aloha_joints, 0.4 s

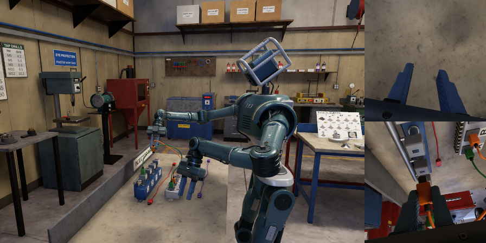R joints 72 23 -62 60 -84 73 -55, 617 -66 223, 11 63 -77, -99 13 -3, 19. L joints 58 67 -70 120 -127 91 -80, 426 344 153, 25 28 -93, 75 -66 0, 35. Torso joints 494. Base. Camera 401 1220 628, 4 -98 -20, -100 -4 0
[1.017, 1.169, -1.221, 2.094, -2.213, 1.596, -1.390, 0.32, 1.250, 0.405, -1.080, 1.054, -1.475, 1.270, -0.953, 0.17, 0.494, 0.000, 0.000, 0.000]

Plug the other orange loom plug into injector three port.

[1.017, 1.169, -1.221, 2.094, -2.212, 1.596, -1.391, 0.32, 1.177, 0.337, -0.994, 0.871, -1.372, 1.195, -1.136, 0.00, 0.495, 0.000, 0.000, 0.000]
